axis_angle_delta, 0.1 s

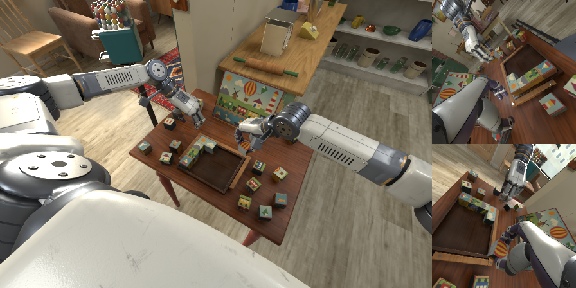R 490 148 105, 0 -1 -100, 29 96 -1, 33, tips 15 22 124, 24 70 126, 7 70 125, -10 42 56, -22 41 51. L 478 385 94, 11 1 -99, -14 99 0, 47, tips 15 -15 124, 24 -78 126, 6 -78 125, -10 -40 66, -22 -39 60. Camera 112 39 629, 50 31 -81, 53 -85 0

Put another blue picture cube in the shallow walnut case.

right position: -2.1 4.9 -0.9; rotation: 0.00 0.00 1.00 13.5; gripper: 1.9; thumb: 0.2 1.5 -0.3; index: -0.1 -0.9 -0.2; middle: 0.0 -0.6 -0.2; ring: 0.0 0.0 0.0; little: 0.0 0.0 0.0
left position: 6.5 3.3 -0.2; rotation: 0.20 -0.69 0.69 5.1; gripper: 4.7; thumb: 0.0 0.1 0.0; index: 0.0 0.0 0.0; middle: 0.0 0.0 0.0; ring: 0.0 0.0 0.0; little: 0.0 0.0 -0.1
